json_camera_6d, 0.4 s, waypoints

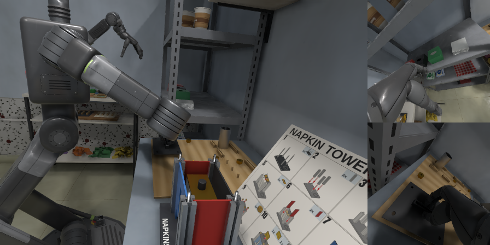R -78 88 897, -10 95 30, 98 4 20, 10, tips 15 33 124, 24 57 125, 6 57 125, -10 40 64, -21 39 58. L -324 -411 1212, -9 95 30, -88 6 -46, 96, tips 15 12 123, 21 -106 124, 4 -106 125, -13 -107 122, -28 -104 102. Base. Camera 399, 9 -95 -30
{"right": {"position": [-0.078, 0.088, 0.897], "rotation": [-0.181, -0.311, 0.933, 0.979, 0.036, 0.202], "gripper": 0.010, "thumb": [0.015, 0.033, 0.124], "index": [0.024, 0.057, 0.125], "middle": [0.006, 0.057, 0.125], "ring": [-0.010, 0.040, 0.064], "little": [-0.021, 0.039, 0.058]}, "left": {"position": [-0.324, -0.411, 1.212], "rotation": [0.459, 0.306, -0.834, -0.883, 0.060, -0.465], "gripper": 0.096, "thumb": [0.015, 0.012, 0.123], "index": [0.021, -0.106, 0.124], "middle": [0.004, -0.106, 0.125], "ring": [-0.013, -0.107, 0.122], "little": [-0.028, -0.104, 0.102]}, "base": [0.000, 0.000, 0.000]}

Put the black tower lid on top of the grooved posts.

{"right": {"position": [-0.074, 0.041, 0.882], "rotation": [-0.173, -0.307, 0.936, 0.981, 0.032, 0.192], "gripper": 0.000, "thumb": [0.018, 0.054, 0.116], "index": [0.022, 0.044, 0.120], "middle": [0.005, 0.046, 0.120], "ring": [-0.010, 0.040, 0.060], "little": [-0.021, 0.039, 0.055]}, "left": {"position": [-0.324, -0.411, 1.212], "rotation": [0.459, 0.304, -0.835, -0.884, 0.059, -0.464], "gripper": 0.096, "thumb": [0.015, 0.012, 0.123], "index": [0.021, -0.106, 0.124], "middle": [0.004, -0.106, 0.125], "ring": [-0.013, -0.107, 0.122], "little": [-0.028, -0.104, 0.102]}, "base": [0.000, 0.000, 0.000]}
